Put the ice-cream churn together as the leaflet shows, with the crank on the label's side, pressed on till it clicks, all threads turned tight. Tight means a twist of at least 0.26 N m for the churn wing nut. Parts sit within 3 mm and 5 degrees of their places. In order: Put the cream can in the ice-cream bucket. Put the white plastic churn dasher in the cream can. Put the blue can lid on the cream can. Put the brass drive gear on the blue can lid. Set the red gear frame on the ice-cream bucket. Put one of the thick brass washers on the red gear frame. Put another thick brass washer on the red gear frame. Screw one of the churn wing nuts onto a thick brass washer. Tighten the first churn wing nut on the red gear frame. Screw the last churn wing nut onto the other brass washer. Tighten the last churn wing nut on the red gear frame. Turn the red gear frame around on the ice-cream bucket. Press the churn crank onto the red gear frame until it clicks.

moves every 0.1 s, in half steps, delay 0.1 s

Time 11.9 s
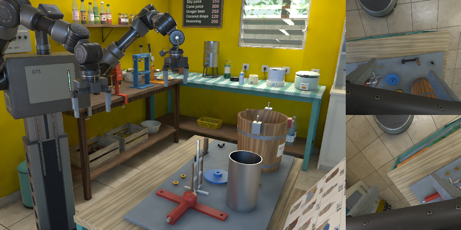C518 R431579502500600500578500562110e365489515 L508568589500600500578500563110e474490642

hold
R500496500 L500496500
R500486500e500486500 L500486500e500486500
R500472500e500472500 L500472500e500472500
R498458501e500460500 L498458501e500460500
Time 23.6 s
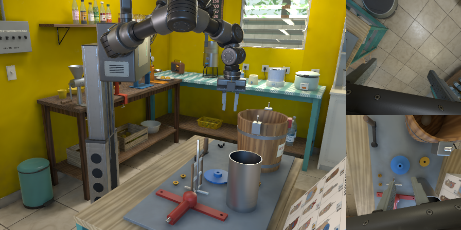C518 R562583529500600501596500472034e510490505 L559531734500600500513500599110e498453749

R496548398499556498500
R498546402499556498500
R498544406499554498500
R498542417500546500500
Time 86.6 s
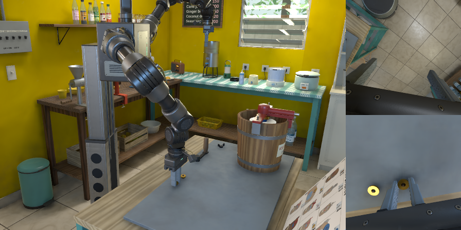C518 R508656511500600500450500414023e480539480 L559531734500600500513500599110e498453749

R501496502
R504474505
R512450507
R530434517
R547426529e536460510
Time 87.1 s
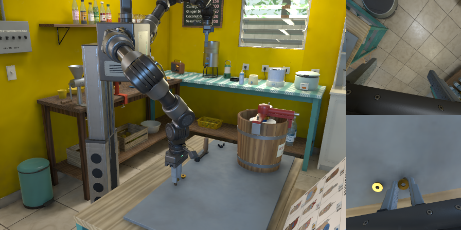C518 R509650512500600500450500414023e480536479 L559531734500600500513500599110e498453749

R559422536
R564420538
R565422540
R569424538500498500500
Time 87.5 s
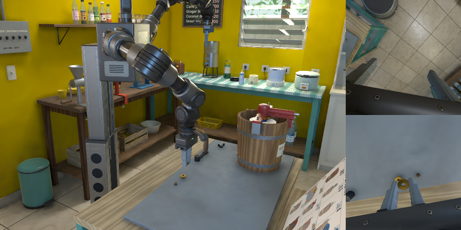C518 R520634518500600500449500414023e487528481 L559531734500600500513500599110e498453749

R572426535
R576428530
R582430528e554454541 Le498500501
R586434524498498501500
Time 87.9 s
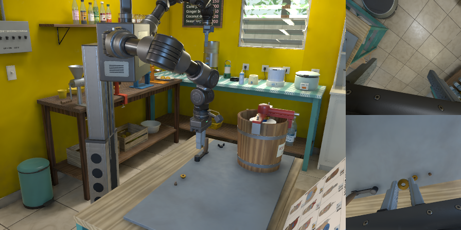C518 R535619526500600500450500413023e498520487 L559531734500600500513500599110e498453749

R589436520
R588438518500498500500
R589442516
R592444512
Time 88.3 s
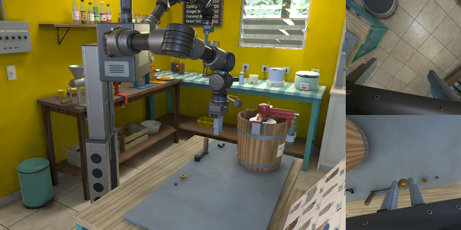C518 R553605530500600500451500413023e509512497 L559532734500600500513500599110e498453749

R594444511
R592446512e552462577
R587450510e548454583
R579454509499498498500
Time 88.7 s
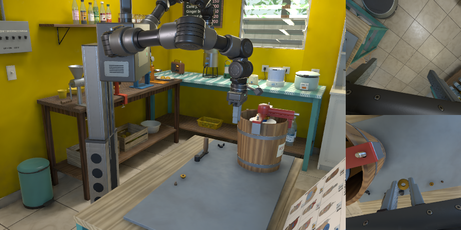C518 R575592533499600500451500413023e522502515 L559531734500600500513500599110e498453749

R570460509
R562470506
R550484503
R538496502
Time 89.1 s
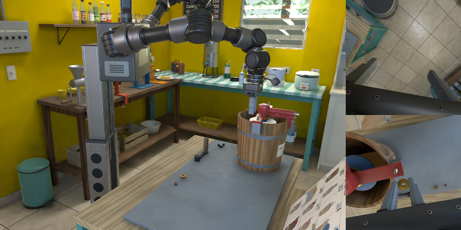C518 R588585535500600500452500412023e528501528 L559531734500600500513500599110e498453749

R522508501
R507516501
hold
hold
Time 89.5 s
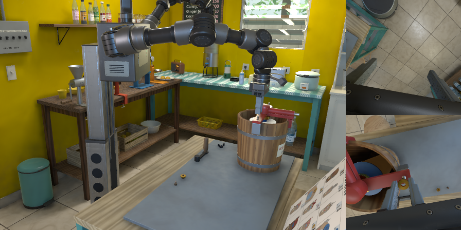C518 R593586535500600500452500412023e531504536 L560532734500600500513500599110e498453749

R499500498
hold
hold
hold
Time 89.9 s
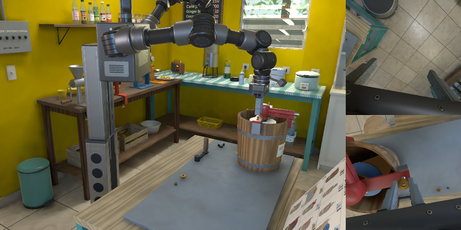C518 R593587535500600500452500412023e531504536 L559531734500600500513500599110e498453749

hold
R499504498
R499508498498500501500
R499512498
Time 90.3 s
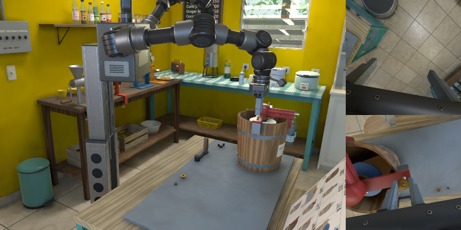C518 R593587535500600500452500412023e531505536 L559531734500600500513500599110e498453749

R502512499
R500512500
R500512500
R500512500
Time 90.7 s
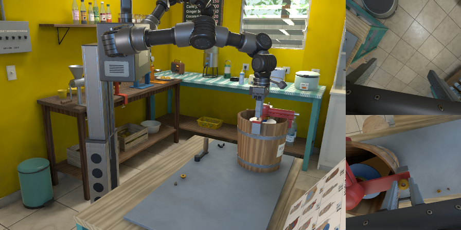C518 R593589535500600499452499412023e532506537 L559532734500600500513500599110e498453749

R500512500
R500512500
R500512500
R500512500
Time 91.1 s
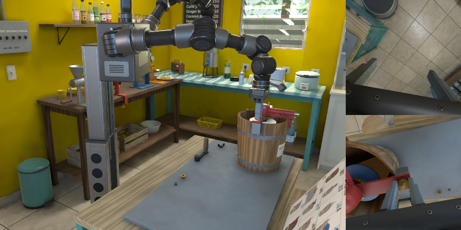C518 R593592535500600499452499412023e532508537 L559531734500600500513500599110e498453749

hold
R500500500
hold
hold
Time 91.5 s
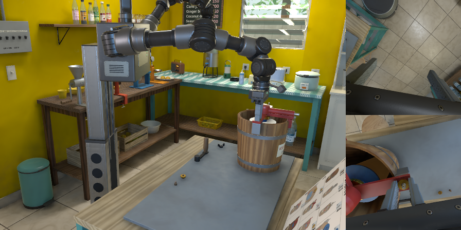C518 R593593535500600499452499412023e532509537 L559531734500600500513500599110e498453749

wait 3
R500500500500500500517
R500498500
hold
hold
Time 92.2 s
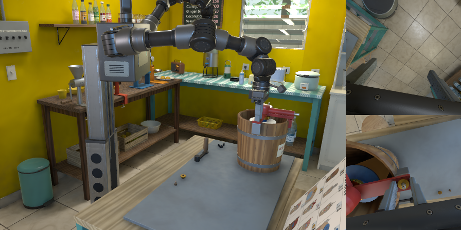C518 R593593535500600499452499412035e532509537 L559531734500600500513500599110e498453749

hold
hold
R497496499
R486482498
R471474496500500500503
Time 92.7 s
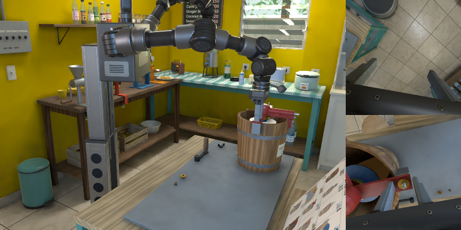C518 R593593535500600499452499412040e532509537 L559531734500600500513500599110e498453749

R445502491
R422538488
R410560487
R410564487503502501500
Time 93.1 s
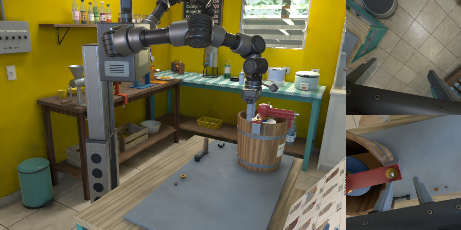C518 R583594534500600499452499412043e526505522 L559532734500600500513500599110e498453749

R412566491
R413566493
R410568492
R411566489e457532447
